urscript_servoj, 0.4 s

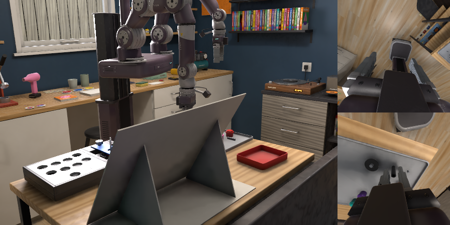R joints 13 34 43 102 4 0 161, 341 -256 863, 0 0 -100, -3 100 0, 26. L joints 0 7 21 114 0 38 0, 380 190 1087, 0 0 -100, 0 -100 0, 94. Torso joints 800. Base. Camera 736 -1547 1263, -34 91 -25, 94 34 -3
servoj([0.2339, 0.5875, 0.7584, 1.7883, 0.0702, 0.0055, 2.8052]) # right
rq_move(184) # right
servoj([0.0051, 0.1235, 0.3722, 1.9904, -0.0017, 0.6552, -0.0039]) # left
rq_move(0) # left
set_torso([0.800])
set_base([0.000, 0.000, 0.0000])

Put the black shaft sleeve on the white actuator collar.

servoj([0.2326, 0.5973, 0.7847, 1.7614, 0.0749, -0.0093, 2.8021]) # right
servoj([0.0051, 0.1321, 0.3583, 1.9988, -0.0017, 0.6526, -0.0038]) # left
